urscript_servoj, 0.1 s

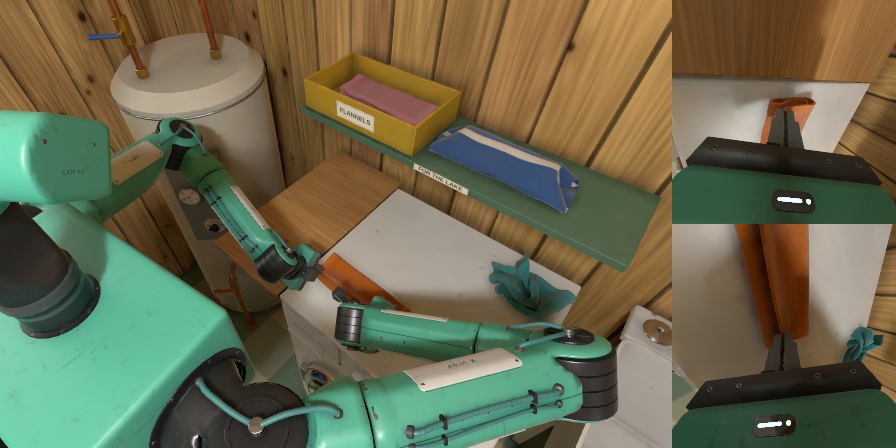R joints 82 44 -128 129 -161 78 25, 476 -218 35, 59 -12 -80, 80 -7 60, 3. L joints 79 19 -118 115 27 -76 20, 509 16 35, 60 -8 -80, 79 -10 61, 3. Torso joints 728. Base. Camera 52 -377 899, 54 39 -75, 56 -83 -3
servoj([1.4370, 0.7592, -2.2253, 2.2492, -2.8029, 1.3607, 0.4414]) # right
rq_move(248) # right
servoj([1.3815, 0.3336, -2.0673, 2.0156, 0.4649, -1.3196, 0.3490]) # left
rq_move(248) # left
set_torso([0.728])
set_base([0.000, 0.000, 0.0000])

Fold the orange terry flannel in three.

servoj([1.4378, 0.7598, -2.2252, 2.2471, -2.8021, 1.3597, 0.4396]) # right
rq_move(244) # right
servoj([1.3801, 0.3318, -2.0670, 2.0109, 0.4647, -1.3179, 0.3483]) # left
rq_move(244) # left
set_base([0.000, 0.000, 0.0003])
